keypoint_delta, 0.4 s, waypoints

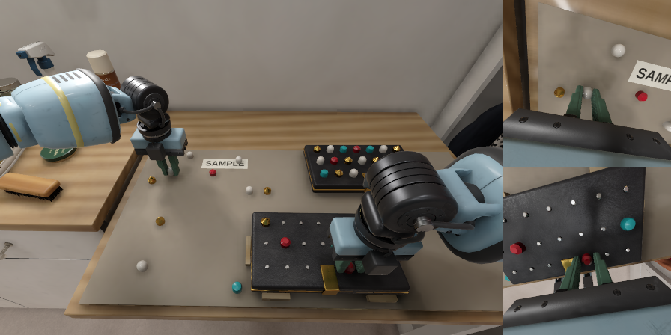R 176 414 160, 1 100 0, 100 -1 0, 25. L -213 440 418, 0 100 0, 100 0 -2, 18. Base. Head 0 46. Camera 476, 0 72 70, 100 0 0

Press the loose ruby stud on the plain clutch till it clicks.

R500487500524501500475501500 L542445465483501500518501499
